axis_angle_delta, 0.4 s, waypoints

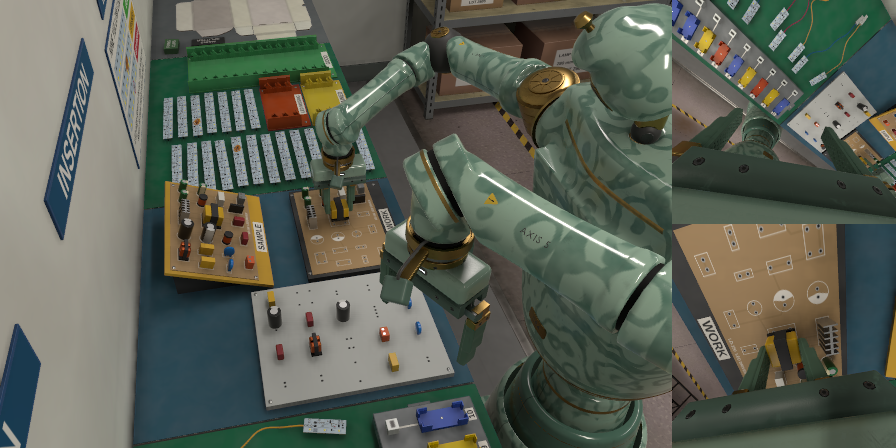R 424 -421 40, 0 0 -100, 100 0 0, 39. L 437 165 359, 0 0 -100, 50 -87 0, 110. Base. Camera 627 589 931, -14 -72 -68, -98 20 -1

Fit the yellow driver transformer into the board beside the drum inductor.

right position: 0.0 0.0 -0.5; rotation: -0.98 0.14 -0.15 0.4; gripper: 2.9
left position: 0.0 0.0 0.0; rotation: -0.50 -0.01 -0.86 0.3
base: 0.0 -0.1 0.0
